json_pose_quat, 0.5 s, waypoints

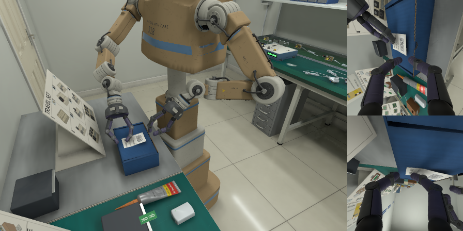R 424 159 936, 28 69 -67, -95 29 -9, 24, tips 0 -21 146, 0 20 146. L 314 223 961, 73 -23 -65, -62 19 -76, 13, tips 0 15 146, 0 -14 146. Base. Camera 663 783 1480, -52 -64 -56, -77 64 -1
{"right": {"position": [0.424, 0.159, 0.936], "rotation": [0.349, -0.559, 0.724, 0.204], "gripper": 0.024, "thumb": [0.000, -0.021, 0.146], "index": [0.000, 0.020, 0.146]}, "left": {"position": [0.314, 0.223, 0.961], "rotation": [0.249, -0.537, 0.731, -0.340], "gripper": 0.013, "thumb": [0.000, 0.015, 0.146], "index": [0.000, -0.014, 0.146]}, "base": [0.000, 0.000, 0.000]}

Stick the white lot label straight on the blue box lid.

{"right": {"position": [0.424, 0.158, 0.931], "rotation": [0.348, -0.562, 0.725, 0.194], "gripper": 0.034, "thumb": [0.000, -0.021, 0.147], "index": [0.000, 0.029, 0.149]}, "left": {"position": [0.311, 0.274, 0.975], "rotation": [0.254, -0.534, 0.730, -0.342], "gripper": 0.012, "index": [0.000, -0.015, 0.147]}, "base": [0.000, 0.000, 0.001]}
